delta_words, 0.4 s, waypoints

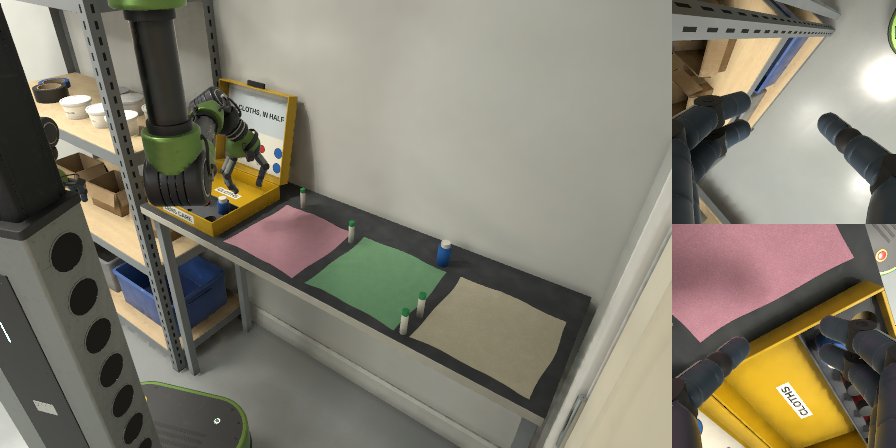R -232 584 1093, -1 100 0, -88 -1 -48, 51, tips 0 -35 146, 12 34 146, -12 34 147. L -684 635 1039, 3 88 48, -6 48 -88, 50, tips 0 34 145, 12 -32 147, -12 -32 147. Base. Camera 718, 1 54 84, 100 -2 0

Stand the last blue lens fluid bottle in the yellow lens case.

R right 172 down 6 near 56 cw 12 tipright 1 open 1t500500500i500500500m500500500 L right 0 open 1t500500500i500500500m500500500 B500500500
